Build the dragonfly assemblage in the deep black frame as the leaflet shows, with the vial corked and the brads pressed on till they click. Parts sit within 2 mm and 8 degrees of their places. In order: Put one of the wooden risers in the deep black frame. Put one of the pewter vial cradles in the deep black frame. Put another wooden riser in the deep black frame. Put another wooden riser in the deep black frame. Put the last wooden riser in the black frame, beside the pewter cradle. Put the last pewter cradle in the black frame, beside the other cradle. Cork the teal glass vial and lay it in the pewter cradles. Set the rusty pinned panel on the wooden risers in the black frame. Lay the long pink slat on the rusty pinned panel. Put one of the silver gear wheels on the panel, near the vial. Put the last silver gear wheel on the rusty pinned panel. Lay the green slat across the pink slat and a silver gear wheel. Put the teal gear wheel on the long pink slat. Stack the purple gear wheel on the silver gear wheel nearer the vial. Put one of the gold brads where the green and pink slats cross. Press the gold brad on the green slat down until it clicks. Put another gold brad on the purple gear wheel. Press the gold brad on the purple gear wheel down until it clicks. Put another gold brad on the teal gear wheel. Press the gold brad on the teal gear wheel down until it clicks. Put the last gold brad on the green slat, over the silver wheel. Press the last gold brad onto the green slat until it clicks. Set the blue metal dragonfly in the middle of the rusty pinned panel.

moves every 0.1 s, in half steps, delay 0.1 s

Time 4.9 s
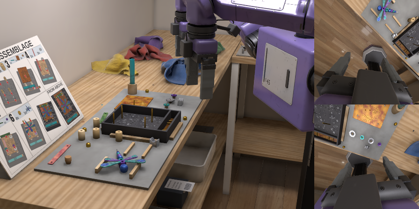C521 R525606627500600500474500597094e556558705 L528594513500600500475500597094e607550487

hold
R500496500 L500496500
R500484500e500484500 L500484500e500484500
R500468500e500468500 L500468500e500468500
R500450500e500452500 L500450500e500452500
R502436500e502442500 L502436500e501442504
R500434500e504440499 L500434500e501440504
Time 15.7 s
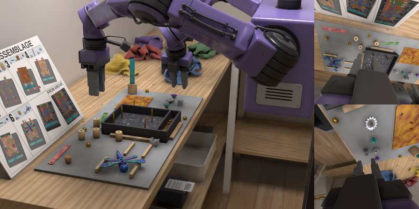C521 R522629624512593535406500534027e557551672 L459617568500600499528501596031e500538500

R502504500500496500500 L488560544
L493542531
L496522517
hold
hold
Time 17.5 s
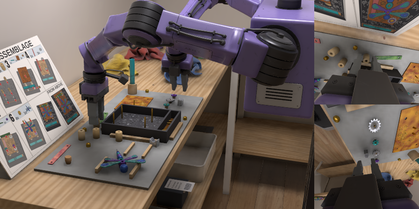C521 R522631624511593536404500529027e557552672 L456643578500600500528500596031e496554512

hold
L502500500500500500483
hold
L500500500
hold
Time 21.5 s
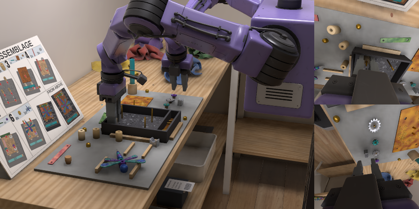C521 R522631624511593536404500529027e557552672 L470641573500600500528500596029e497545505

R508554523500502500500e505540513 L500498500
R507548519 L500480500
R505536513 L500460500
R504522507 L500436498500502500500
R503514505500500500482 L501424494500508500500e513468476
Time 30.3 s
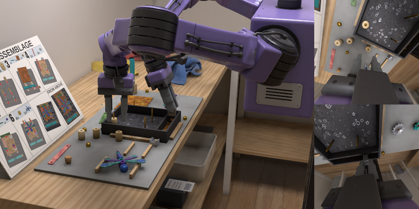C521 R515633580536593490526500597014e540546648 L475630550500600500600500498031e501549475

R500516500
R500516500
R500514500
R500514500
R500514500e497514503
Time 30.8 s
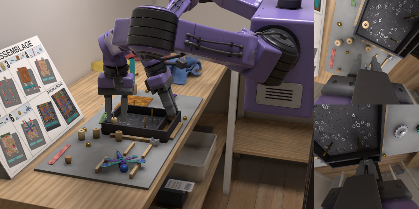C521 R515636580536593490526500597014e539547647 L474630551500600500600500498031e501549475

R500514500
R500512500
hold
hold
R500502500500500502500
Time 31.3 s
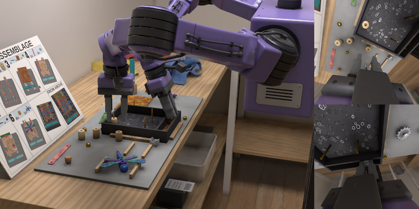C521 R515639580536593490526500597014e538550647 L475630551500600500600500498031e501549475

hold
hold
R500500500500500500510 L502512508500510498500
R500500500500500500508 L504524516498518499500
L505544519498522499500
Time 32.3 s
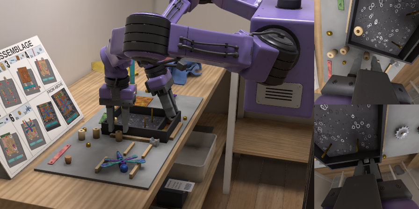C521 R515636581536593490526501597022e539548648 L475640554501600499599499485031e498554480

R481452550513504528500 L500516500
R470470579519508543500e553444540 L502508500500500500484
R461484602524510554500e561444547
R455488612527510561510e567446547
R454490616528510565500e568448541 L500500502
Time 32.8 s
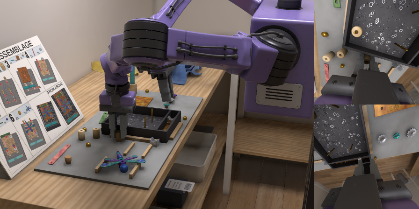C521 R511628591515599498530497595022e548537654 L475644554500600499599499485019e497556480

R452490617528510565500e566454533 L500496500
R453490619528512565500e561462528 L500480500500500500495
R453490619530512565500e551472524 L500458500
R453492619531512567500e541484523 L500426502500498500500
R453492619531510567500e531498525 L503406503500494500500
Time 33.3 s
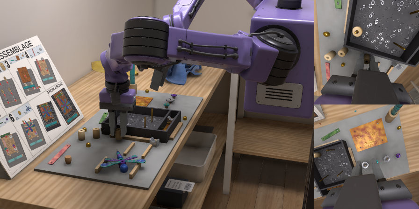C521 R501626616471594518539495592032e561529661 L475641554500600500599499485019e498555479

R453492619529510567500e521512528 L512416507500474500500
R455490618529510567500e514524532 L524442515500450500500
R457492609528510563500e504536532 L536472522500422500500
R462492598524510556500 L544490528500402500500
R469494576519508545500 L549500531500390498500e508456539
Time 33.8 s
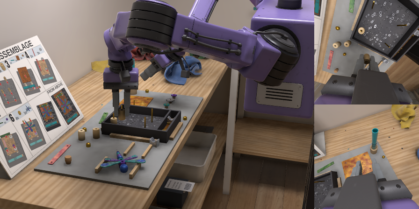C521 R491624640435566538548497588032e565531667 L478627556500600500600500508019e500546479

R478496555514506532500 L551504533500386498500e509454543
R489498531509502518500 L551504531500388500500e511456545
L548504529500392500500e513454544
R498498507503500503500 L541504525500406500500e514460542
L534504521500422500500e513466536
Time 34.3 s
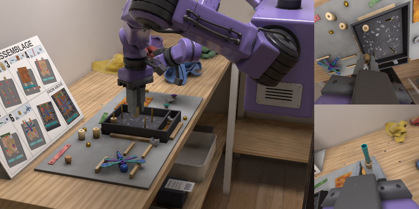C521 R487624650424547545551500586032e565537671 L488627563500600500565500576019e502537488

L524502515500442500500
L517502510500460500500
L512500505502478500500
L505500503
L502500500500496500500
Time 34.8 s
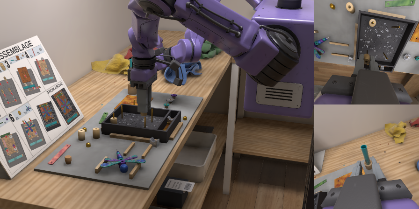C521 R486623651424547545551500586032e564537671 L494628566500600500530500595019e504531494

hold
L500500500
hold
hold
L502504500
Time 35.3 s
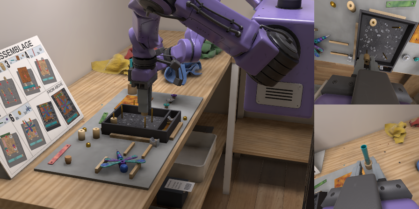C521 R487623651424547545551500586032e564537671 L494628566500600500528500596019e505531494

L502510500
L502516500
L502522501
L500536502
L500548500
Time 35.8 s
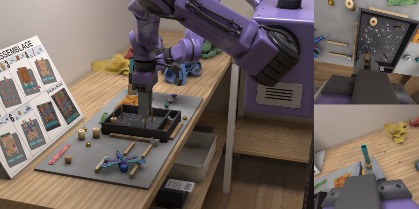C521 R487623651424547545551500586032e564537671 L494631566500600500528500596019e504532495

L500552500e484528512
L500548500
L500538500
L500526500
L500514500
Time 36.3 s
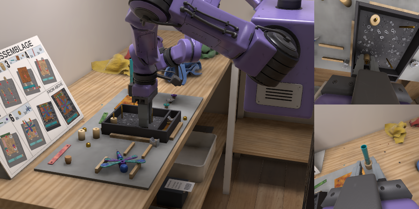C521 R486623651424547545551500586032e565537671 L494640566500600500528500596019e501536498

L500506500
hold
hold
L500502500500500500510
L500502500500500500508
hold
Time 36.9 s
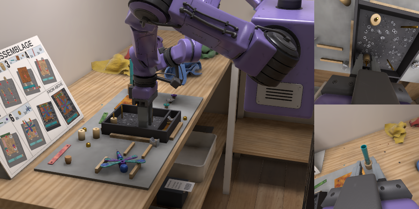C521 R487623651424547545551500586032e565537671 L494641566500600500528500596029e501537498

hold
L500490500
L500472500
L500450500
L500430500e517470475
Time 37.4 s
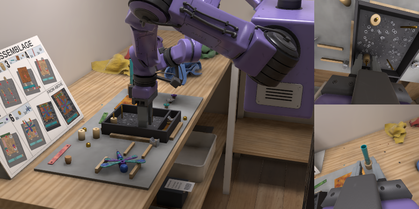C521 R486623651424547545551500586032e565537671 L494640566500600500528500596027e501536498

L487430497500494500500
L467448492500482500500
L437472487500466500500
L409490481500452500500e496506493
L388500478500442500504e491516498
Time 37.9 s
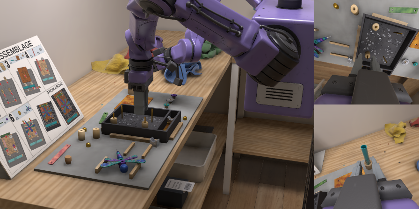C521 R487623651424547545551500586032e564537671 L490629565500600500520500598027e504531494

L378506474500436500500e487522505
L383506475500438500500e488522511
L396506478500444500500e487520515
L418502483500456502500e489516515
L439502488500468502500e493512512
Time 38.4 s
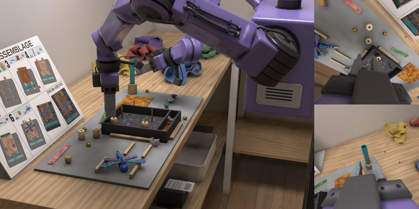C521 R486623651424547545551500586032e564537671 L467629560501600500478500598031e502535495

L463500493500480502500e496508507
L480500495
hold
hold
hold
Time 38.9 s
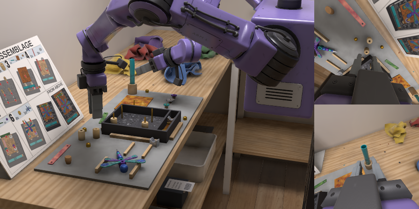C521 R486623651424547545551500586032e564537671 L459629559500600501464500593031e501537496

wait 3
L500514500
L500530500
L500548500
L500558500498500500500
L500556500
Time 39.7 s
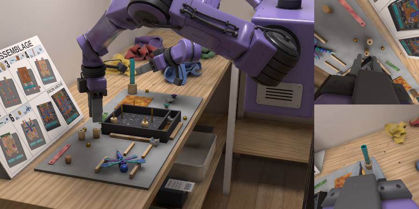C521 R487623651424547545551500586032e564537671 L458633559500600500464500593031e500539497

L500548500e488528509
L500536500e491522504
L500526500
L500518500
L500508500500500500484
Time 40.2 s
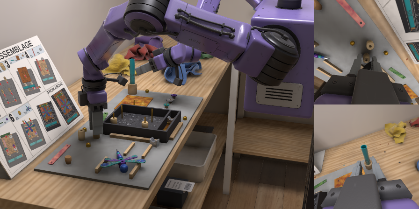C521 R486623651424547545551500586032e564537671 L458643559500600500464500593031e498543499

hold
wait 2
L500498500500500500495
L500482500
L500462500
L500432500
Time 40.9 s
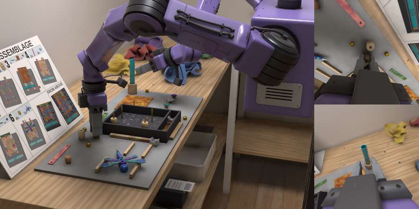C521 R486623651424547545551500586032e564537671 L458643559500600499464501593019e498544500

L503414503500502500500e518460481
L511416518500510500500
L521436536500522500500
L535464566500538500500
R500502500 L549486589500552500500e498508550
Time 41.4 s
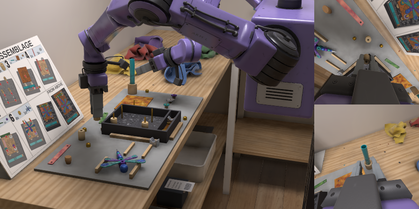C521 R487623651424547545551500586032e564537671 L460629561500600500469500595019e501537498

L557500607500562500500e495518563
L560504611500566500500e496524569
L554506602500560500500e498524566
L546504586502552500500
L536504563502538500500
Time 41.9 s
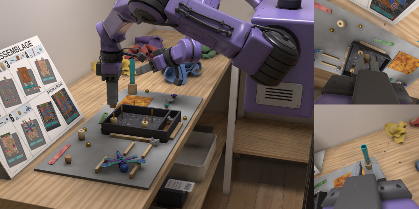C521 R487624651424547545551500586032e564537671 L470627581500600499509501600019e500539510

L525502543502528500500
L514502523
hold
hold
hold
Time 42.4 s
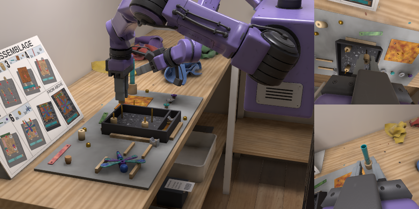C521 R487624651424547545551500586032e564537671 L475628590500600500528500596019e501542516

L500500500
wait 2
L500506500
L500514500
L500526498
L501538498
L502550500
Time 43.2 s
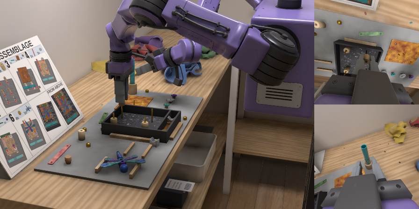C521 R487624651424547545551500586032e564537671 L475631590500600500528500596019e500543517

L500558500e492530510
L500552500e492530508
L500540500e493524506
L500522500
hold
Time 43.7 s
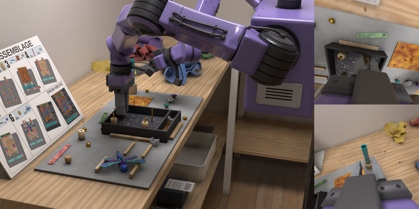C521 R486624651424547545551500586032e564537671 L475641590500600500528500596019e499548519

hold
hold
L500500500500500500510
L500500500500500500508
hold
hold
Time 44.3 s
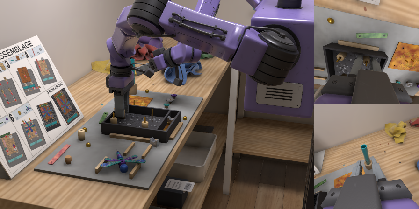C521 R487624651424547545551500586032e564537671 L475641590500600500528500596027e499548519

L500496500
L500478500
L500456500
L499434496
L494426491e507466480
L478442470e502476465
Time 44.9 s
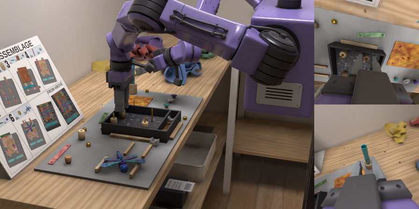C521 R486624651424547545551500586032e564537671 L475636590500600500528500596027e500545518

L460466446e494488452
L437486421e489500437
L422498400498500499504e486510427
L415504389
L413506388
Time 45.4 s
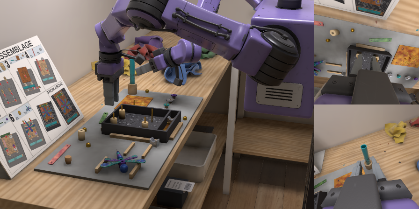C521 R487624651424547545551500586032e564537671 L466628579500600500528500596030e499543507

L421506398500500500500
L431504412
L448504432e496516460
L464502453
L481502474
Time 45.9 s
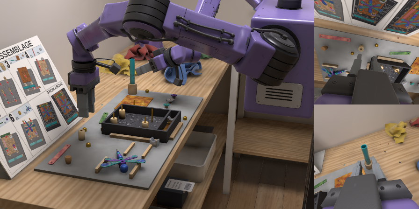C521 R487624650424547545551500586032e564537671 L451629559500600500528500596031e497545495

hold
hold
hold
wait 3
L500512500
L500528500
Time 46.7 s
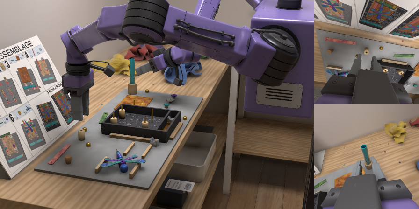C521 R487624651424547545551500586032e564537671 L448630555500600500528500596031e497546493

L498546499
L498558500
L498556500
L500548500
L500536498e494522501
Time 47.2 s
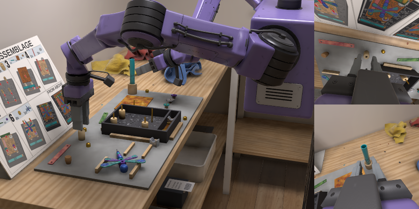C521 R486624651424547545551500586032e564537671 L448638555500600500528500596031e496550495

L502526500
L500516500
hold
hold
hold
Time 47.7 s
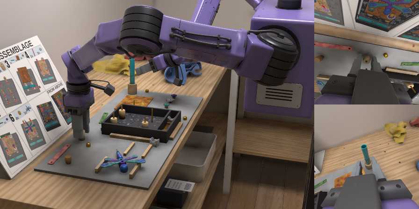C521 R486624651424547545551500586032e564537671 L448644555500600500528500596031e495553495

L500500500500500500484
hold
hold
hold
L500496500500500500495
L500478500
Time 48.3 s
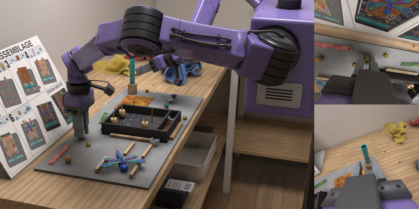C521 R487624651424547545551500586032e564537671 L448644555500600500528500596019e495553495

L502454500
L504424501
L511406503e515454484
L533418517e516454488
L560444533e516458496
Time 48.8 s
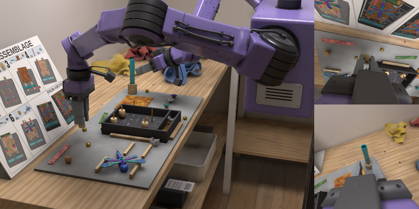C521 R487624651424547545551500586032e564537671 L449632556500600500528500596019e497548494

L592472549e514460507
L614490561e515462519
L628500567e513464530
L633504570e514466540
L635504570e516468548
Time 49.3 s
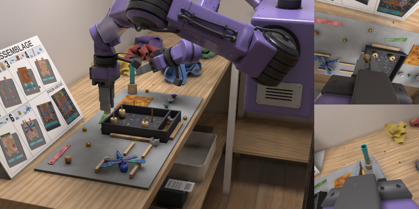C521 R487624651424547545551500586032e564537671 L469627567500600500528500596019e500539495

L632506568e516472556
L621506563e516476556
L606504556e515480552
L580502542
L557502529
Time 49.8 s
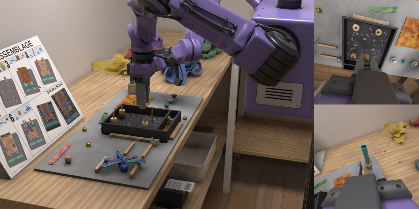C521 R487624651424547545551500586032e564537671 L494628580500600500528501596019e503533506

L530500515
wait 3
L500500500
hold
hold
L500504500
L498510500
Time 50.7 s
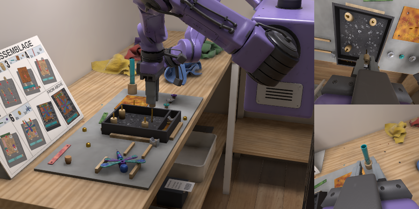C521 R487624651424547545551500586032e564537671 L499628583500600500528500596019e504532510

L498516499
L500522498
L500536500
L502546500e489524515
L500552500e489526515
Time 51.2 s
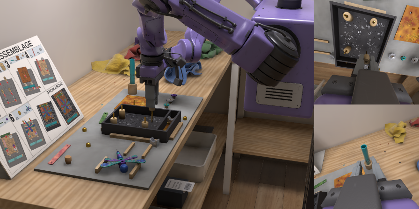C521 R487624651424547545551500586032e564537671 L499631583500600500528500596019e504533511

L500548500e489526513
L500538500e493520512
L500526500e496514509
L500514500e497508505
hold
